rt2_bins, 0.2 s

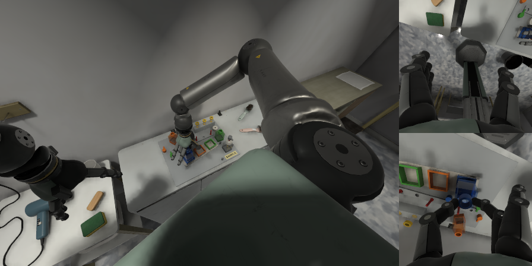R 454 -240 135, -1 -1 -100, -21 98 -1, 22, tips 0 -21 144, 23 90 140, 0 18 146, -23 90 140. L 391 124 381, 0 0 -100, 0 -100 0, 126, tips 0 76 145, 23 -74 147, 0 -74 147, -23 -74 147. Base. Head -39 53. Camera 113 -47 800, 46 -38 -80, -63 -78 0

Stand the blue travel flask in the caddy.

0 128 128 124 128 128 128 240 128 128 128 128 128 128 128 128 128 128 128 128 128 128 128 128 128 128 0 128 128 128 128 128 128 128 128 128 128 128 128 128 128 128 128 128
